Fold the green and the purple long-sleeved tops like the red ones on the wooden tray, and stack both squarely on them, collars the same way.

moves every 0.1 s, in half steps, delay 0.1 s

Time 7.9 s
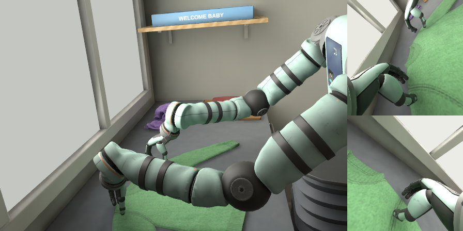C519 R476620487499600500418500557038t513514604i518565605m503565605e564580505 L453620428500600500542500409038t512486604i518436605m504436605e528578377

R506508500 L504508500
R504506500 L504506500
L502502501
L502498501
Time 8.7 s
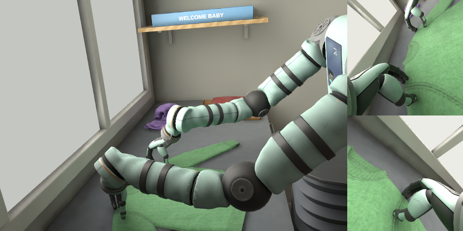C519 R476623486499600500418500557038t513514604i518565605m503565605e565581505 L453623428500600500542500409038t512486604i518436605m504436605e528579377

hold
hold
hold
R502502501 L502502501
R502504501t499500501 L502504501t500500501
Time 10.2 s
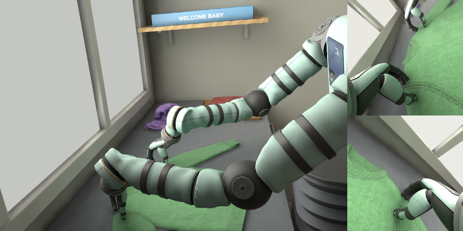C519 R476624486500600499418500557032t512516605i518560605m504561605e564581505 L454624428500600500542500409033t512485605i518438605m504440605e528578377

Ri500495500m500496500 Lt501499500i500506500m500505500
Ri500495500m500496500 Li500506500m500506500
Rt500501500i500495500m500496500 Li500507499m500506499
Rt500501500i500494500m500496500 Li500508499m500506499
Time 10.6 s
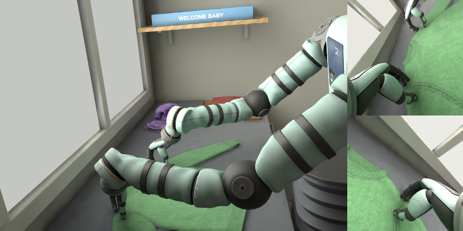C519 R476624486500600499418500557028t512515604i518555606m504556605e564581505 L453624428500600500542500409029t512485605i518441606m504445606e528578377

Ri500493499m500496500 Li500503499m500506499
Ri500497499m500495500 Lm500505500
Rm500495500 Lm500504501
Rm500495500 Lm500504500
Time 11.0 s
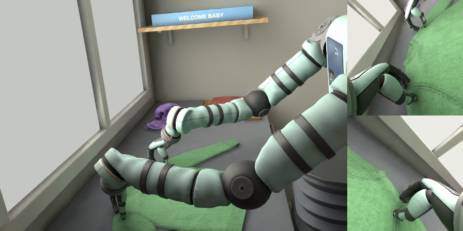C519 R476624487499600499418500557024t513514604i518551606m504551605e564581505 L453624428500600500542500409025t512485605i518444605m504452605e528578377

Rm500495500 Lm500505500
Rm500495500 Li500501500m500506500
Rm500495500 Lm500505500
Ri500501500m500495500 Lt500495500
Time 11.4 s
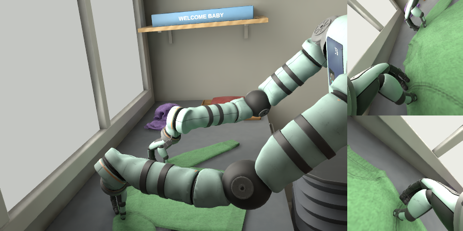C519 R476624486499600499418500557021t513515604i518551605m504546605e564581505 L453624428500600500542500409022t512485605i518444605m504457606e528578377

Rm500495500 Lt502479496i499510498m500505497
Rm500495500 Lt503465488i499519493m501509494
Rt500504500m500499500 Lt505456479i499526488m501513492
Rt501519496i499490497m500496497 Lt504467482i499520490m502511494
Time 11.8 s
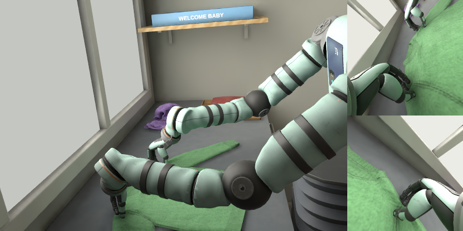C519 R476624486499600500418500557019t513515604i518552605m503541605e564581505 L454624428500600500542500409002t513472603i517452604m503463603e528578377

Rt503534489i499481492m501492494
Rt505542481i499476487m501488492 Li499518491m502513493
Rt504532484i499482490m502489494 Lt503470482i499519490
Rt504530484 Li498520490
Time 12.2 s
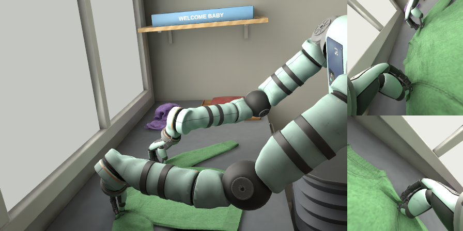C519 R476624486500600499418500557000t513529602i518541602m503538603e564581505 L453624428500600500542500409000t515467602i518455603m503463604e528579377

Ri499482491m502488494 Lt503469481i498520489
Rt505531483i499481490m502487494 Lt504468481i499521488
R502500501t505532482i499480489m502487493
Rt505534481i499479488 Li498521488
Ri498478488
hold
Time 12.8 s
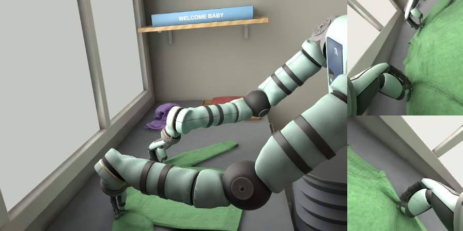C519 R476624487499600500418500557000t513529603i517541603m503537604e564581505 L453624428500600500542500409000t515467603i517456604m504464604e528579377

Rt505535480i498478487 Li498522488
Rt505536480 L504500500
Ri498478486
R504500501t505537479 Lt504467479i498522487
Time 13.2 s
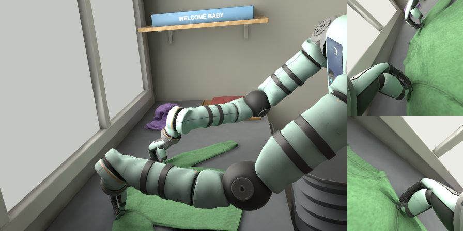C519 R476624487499600500418500557000t513528603i517540604m503536605e564581505 L454624428500600500542500409000t515467603i518456604m504465604e528579377

Ri497477486
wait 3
Ri497477485
hold
hold
R504494500 L503494499
R504486500 L504486500
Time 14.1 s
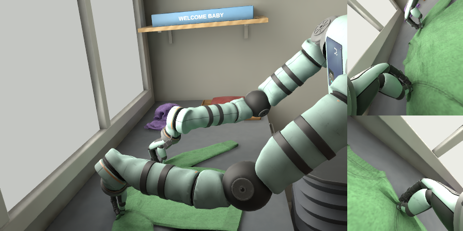C519 R476624487499600500418500557000t513529604i518540604m503537605e565581505 L454624428500600500542500409000t515467603i518456604m504466604e528579377

R507476498 L507474498
R509466499 L510464497
R510460497e496492505 L510460497
R510460495e494492504 L510460495
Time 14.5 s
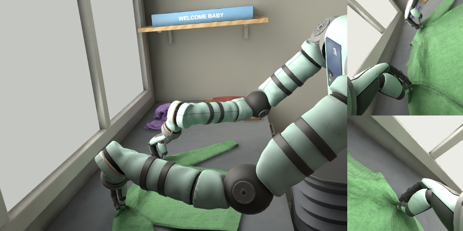C519 R477618486499600499418500557000t513529604i518540604m503536605e565582505 L455619428500600500542500409000t515467603i518456604m504466603e528579375

R510460497502500501500e495490509 L512460496502500501500
R511462498e492488514 L511462498
R512462496501500503500e496492511 L512462496504500501500
R512462496503500503500e499498504 L515462495506500502500
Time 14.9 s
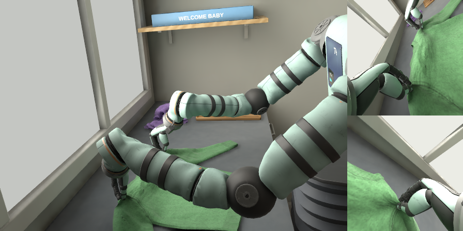C519 R479610485499600500418499557000t513529604i518540604m503536605e564580508 L457610427499600501542501409000t515467603i518456604m504466603e529579373

R514462497505502504500 L515462495506500502500
R513466494504502506500 L515464495506500502500
R510474495 L513472499
R509482499501500503500 L509482499504500501500e503502503
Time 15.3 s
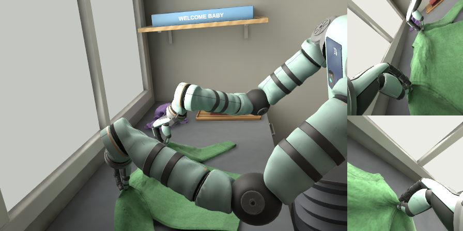C519 R481603484495600503418494557000t513529604i518540604m503536605e565581508 L459603426497600505542506410000t515467603i518456604m504466603e530581370

R504490500 L504488500e502502507
hold
R502496501
hold
hold
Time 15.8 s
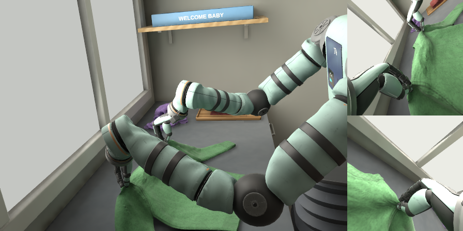C519 R482602484494600503418493557000t513529604i518540604m503537605e565581508 L460601426497600507542507410000t515467603i518456604m504466603e531581370

hold
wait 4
R504492500 L504492500
R507486498502500501500 L506486500
R511476498 L509476499502500501500
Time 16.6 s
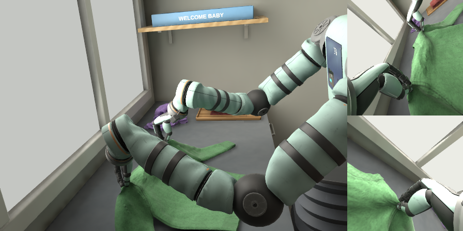C519 R482601484494600504418493557000t513529604i518540604m503537605e565581507 L460601426497600506542507410000t515467603i518456604m504466603e531581370

R516466497501500503500e499498502 L512466496504498501500
R521456495503498503500e495492513 L517454494504498501500
R524446494505498504500e492490510 L519446494504498501500
R524442494503498503500e495496496 L523442496506498502500
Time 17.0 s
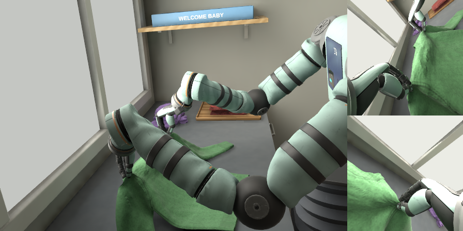C519 R486593483492599506418490557000t513529604i518540604m503537605e565581508 L463593425496600509543510410000t515467603i518456604m504466603e531581367

R524440494503498503500e493492495 L524440494506496502500
R522440493505498504500e489486502 L524440492506496502500
R519440496505498504500e487488495 L526440493506496502500
R514442497502498505500e487492484 L526440493506494502500
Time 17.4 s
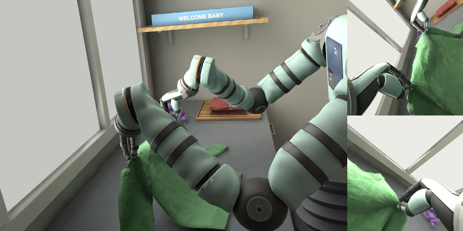C519 R490580482488599508418486555000t513529604i518540604m503537605e564579508 L468580424493599513546515412000t515467603i518456604m504466603e530580364

R512442496502498505500e486492480 L528440494506494502500
R510440495505496504500 L529440492506494502500
R510440497504494506500 L529440492506494502500t504467480
R508440497504492506500 L530440490505492504500
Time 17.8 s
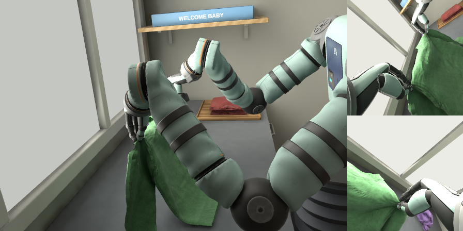C519 R492567481484598510417481552000t513529604i518540604m503537605e561578503 L473568422490598517550519415000t515467603i518456604m504466603e529577359

R507440498504490506500 L531440491505490504500e491482484
R507440498504488506500 L533440491506490502500e490480486
R507442498504486506500 L533442491506488502500t504467479i498523487e488476481
R507444498502486505500 L535444492505486504500e489474479
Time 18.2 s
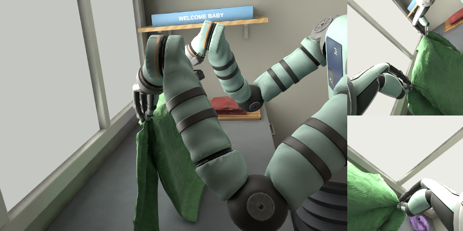C519 R493555481479597511414476544000t513529604i518540604m503537605e557574500 L480555420486597520556524420000t515466603i518456604m504466603e527573355

R505448498502484505500 L537448493503486503500e488470481
R503448497502482505500 L536450495504486501500
R501452498500480504500e483464532 L536452495504484501500
R494456498500478504500e483454556 L538454495504480501500
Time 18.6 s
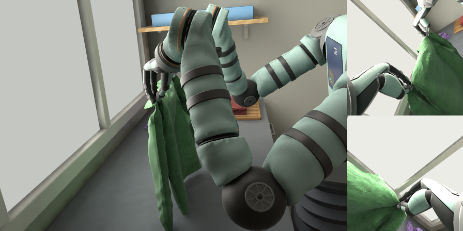C519 R493544480474596510409472532000t513529604i518540604m503537605e554569499 L487544418482596521564528428000t515466603i518456604m504466603e525566349

R488458498501476503500e487452557 L539456498501476503500
R482462497501472503500 L540460500501474503500
R478464496499472504500 L538466502502474501500
R478470496499474504500 L532472499502478501500
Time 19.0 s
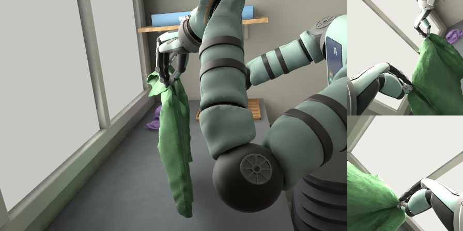C519 R489536479471596505405471514000t513529604i518540604m503537605e551559510 L495536417476595518575530442000t515466603i518456604m504466603e521554343

R482476497499480502500i497476485 L528476500502482501500
R490484498499486502500 L519484501502486501500
R496490500499490502500 L513490501500492500500
hold
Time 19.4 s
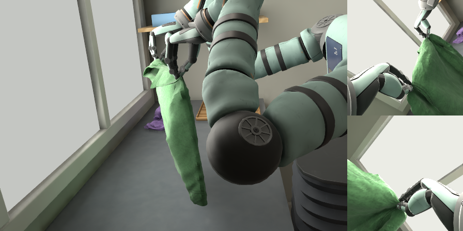C519 R485532478469595501405469501000t513529604i518540605m503537605e550555513 L499532417473595516582531452000t514466603i518456604m504466603e519541340

R502496501
L504496501
hold
hold
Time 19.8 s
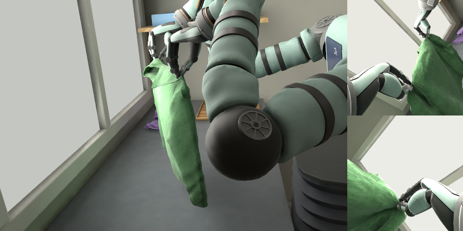C519 R484531478469595500405469500000t513529604i518540605m503537605e550554513 L500532417473595515582531453000t514466603i518456604m504466603e519540340

hold
hold
hold
hold
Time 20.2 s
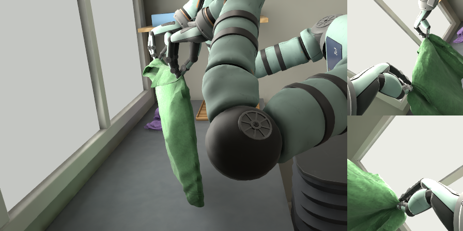C519 R484531478469595500405469500000t513529604i518540605m503537605e550554513 L500532417473595515582531453000t514466603i518456604m504466603e519540340

hold
hold
L504496501500498500500
hold
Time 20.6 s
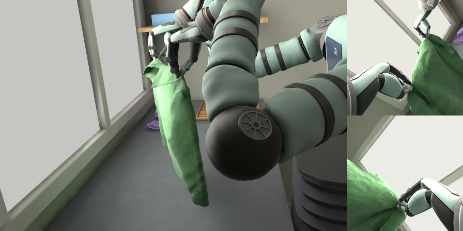C519 R484532478469595500405469500000t513529604i518540605m503537605e550554513 L500532417473595515582531453000t514466603i518456604m504466603e519540340

hold
hold
hold
hold
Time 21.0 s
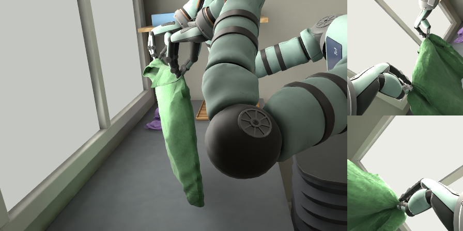C519 R484532478469595500405469500000t513529604i518540605m503537605e550554513 L500532417473595515583531453000t514466603i518456604m504466603e519539340

hold
hold
B499498502
B497490511
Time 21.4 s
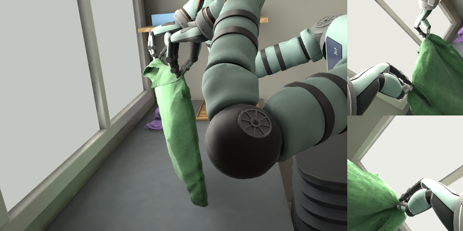C519 R484532478469595500405469500000t513529604i518540605m503537605e550554513 L500532417473595515583531453000t514466603i518456604m504466603e519539340

B494479523
B491468535
B488458545
B486449554
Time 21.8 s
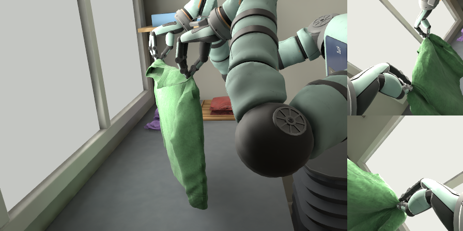C519 R486532476469595498405469492000t514529604i518540605m503537605e549555517 L507532416472595513586531460000t514466603i518456604m504466603e529538341

B485444561
B484440565
B484439566
B484441564
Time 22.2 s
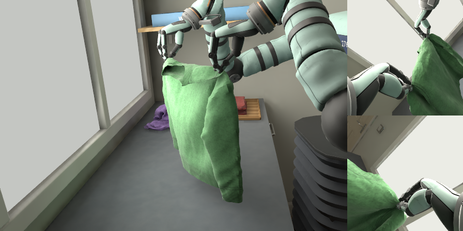C519 R493531474470595492408469474000t514529604i518540605m503536605e546554525 L524531420470595507592531477000t514466603i518456604m504466603e559539349

B485444561
B487450554
B489458545
B491468535
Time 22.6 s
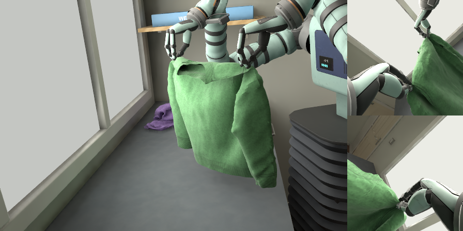C519 R498531473472595486415469458000t514529604i518540605m503536605e542554532 L539531426469595502595531494000t514466603i518456604m504466603e587539362

B493479523
B497491510
hold
hold
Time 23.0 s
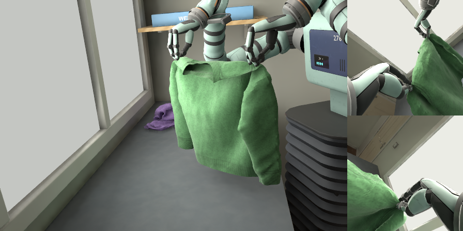C519 R500531473473595485417469453000t514529604i518540605m503536605e539554535 L543531428469595500595531500000t514466603i518456604m504466603e598539369

hold
hold
hold
hold
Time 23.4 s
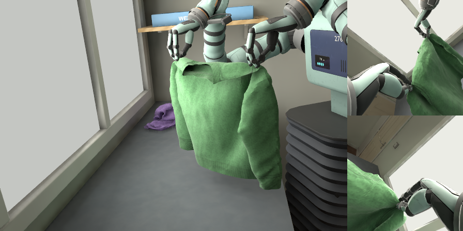C519 R500532472473595485417469453000t514529604i518540605m503536605e539554535 L543532427469595500595531500000t514466603i518456604m504466603e598539369

hold
hold
hold
hold
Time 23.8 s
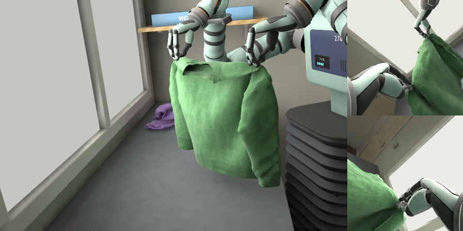C519 R500532472473595485417469453000t514529604i518540605m503536605e539554535 L543532427469595500595531500000t514466603i518456604m504466603e598539369

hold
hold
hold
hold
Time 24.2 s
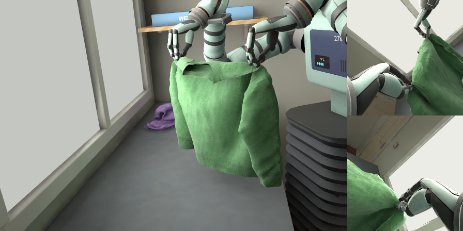C519 R500531472473595485417469453000t514529604i518540605m503536605e539554535 L543532427469595500595531500000t514466603i518456604m504466603e598539369

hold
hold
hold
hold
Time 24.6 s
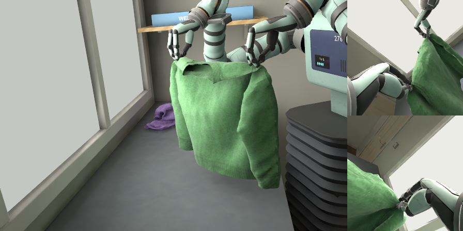C519 R500532472473595485417469453000t514529604i518540605m503536605e539554535 L543532427469595500595531500000t514466603i518456604m504466603e598539369

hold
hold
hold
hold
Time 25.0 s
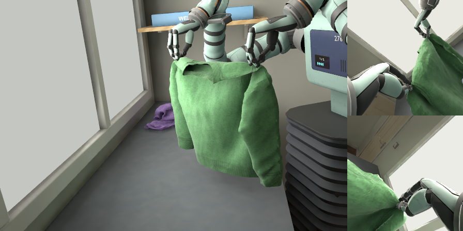C519 R500532472473595485417469453000t514529604i518540605m503536605e539554535 L543532427469595500595531500000t514466603i518456604m504466603e598539369

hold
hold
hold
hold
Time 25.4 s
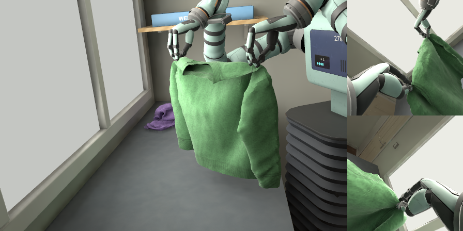C519 R500532472473595485417469453000t514529604i518540605m503536605e539554535 L543532427469595500595531500000t514466603i518456604m504466603e598539369

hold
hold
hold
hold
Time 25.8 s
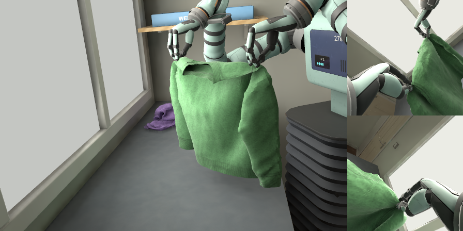C519 R500532472473595485417469453000t514529604i518540605m503536605e539554535 L543532427469595500595531500000t514466603i518456604m504466603e598539369

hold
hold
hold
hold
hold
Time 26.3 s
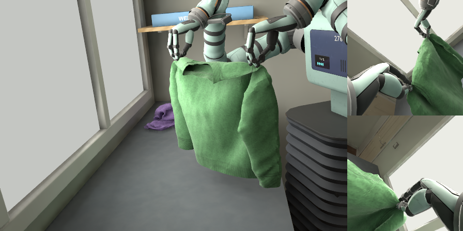C519 R500532472473595485417469453000t514529604i518540605m503536605e539554535 L543532427469595500595531500000t514466603i518456604m504466603e598539369

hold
R500496500500498500500 L501496503
R496496494500496500500 L501496503500498500500
R492496488500494500500 L499498504500496500500
R486496482499490502500 L497498503500494500500
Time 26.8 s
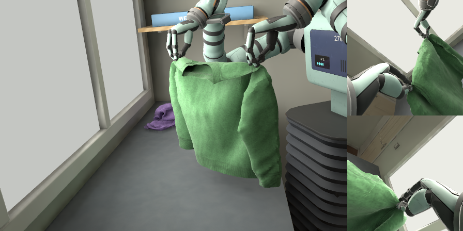C519 R499531471473595485418469452000t514529604i518540605m503536605e539554535 L543532427469595500595531501000t514466603i518456604m504466603e597539369

R480496475499488502500 L494496504500492500500
R475496469500484500500 L492494505499490502500
R470498465498480499500 L492496505499490502500
R467498462497478501500 L492498505500488500500
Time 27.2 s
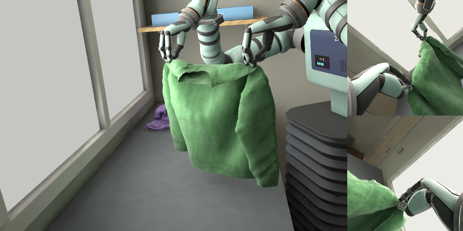C519 R493531464475595482424470443000t514529604i518540605m503536605e539551533 L541532428469595498595531507000t514466603i518456604m504466603e596536369

R464498461499478502500 L491498507500486500500
R460496459499476502500 L488496508500486500500
R457498460497474501500 L488498510500486500500
R459498463497472501500 L488498510500486500500
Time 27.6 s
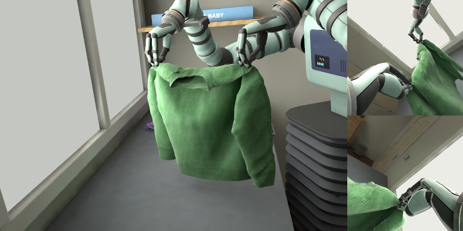C519 R485532455479595478435470430000t514529604i518540605m503536605e538545529 L538532428470595494594531517000t514466603i518456604m504466603e593531371

R461498468499474502500 L488498508500486500500
R464498471499476502500 L490498509499486502500
R470500478497480501500 L491500512499488502500
R476500484497484501500 L493500512500490500500
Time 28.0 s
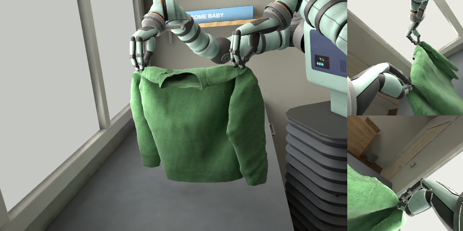C519 R476532447484595474450469419000t514529604i518540605m503536605e538536523 L535533430470595491591531526000t514466603i518456604m504466603e590526373

R482502491499488502500 L496502511500492500500
R489502496500492500500 L499502513
R496506505500494500500 L501506515501498498500
R501514515503498499500 L503514520501498496500
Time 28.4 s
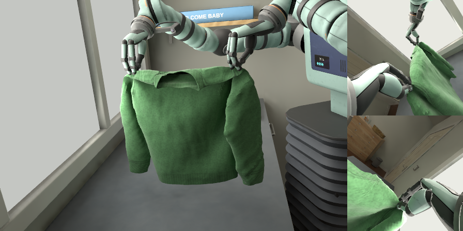C519 R472534444486595472457469415000t514530604i518540605m503536605e539528518 L533534432471595490590531531000t514466603i518456604m504466603e587523376

R504528529507500498500 L505526532502500494500e480510520
R508538541510500497500 L507536543504500491500e474512524
R510542547508500495500 L508542548504500491500e476496525
R512542547508500495500 L508542546504500491500e478492524
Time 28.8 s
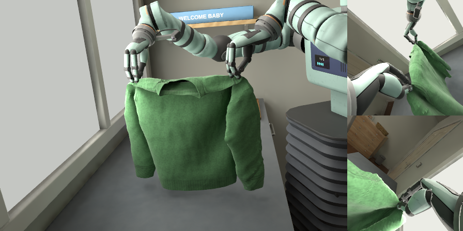C519 R472541451488597477456474414000t514530604i518540605m503536605e538534522 L534541439476597491591526532000t514466603i518456604m504466603e583523380

R511540545508500497500 L510538542503502493500
R510538540505500498500 L510536540502502494500
R510536540503498497500 L510536540502500494500
R510536540503498497500 L508536540502502494500
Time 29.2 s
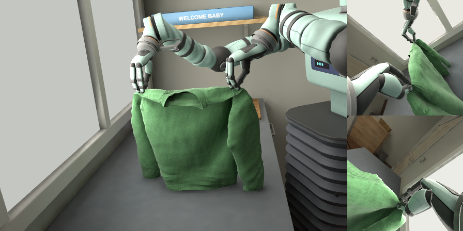C519 R474551460490598482456479413000t514530604i518540605m504536605e537544529 L535551448481598493593520532000t514466603i518456604m504466603e578523385

R508538540505498498500 L508538540e481504527
R508538540505498498500 L510538540501502496500
R511536538503498497500 L510536540501504496500
R510536540503498497500 L508536540501504496500
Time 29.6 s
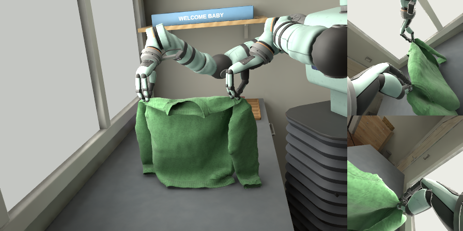C519 R475560469492599485456483412000t514530604i518540605m504536605e539552536 L537560457484599494594517530000t514466603i518456604m504466603e573523392

R508536540504498500500 L509536538501502496500
R509538538504498500500 L509536538501502496500
R509536538503498497500 L511536538501504496500
R511536538503498497500 L510534540503504497500e488542532
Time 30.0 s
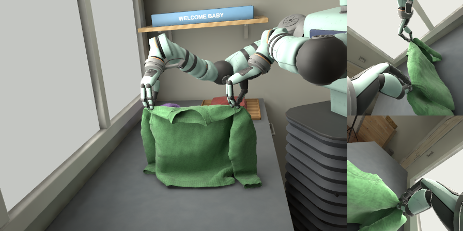C519 R477569478493599487457485411000t514530604i518540605m504536605e541559543 L538569466487599495595514528000t514466603i518456604m504466603e569528399

R511536538 L510534540501504496500
R508534540503500499500 L511536538501504498500
R508534540505500498500 L509536538501504498500
R511536538 L511536538501506496500
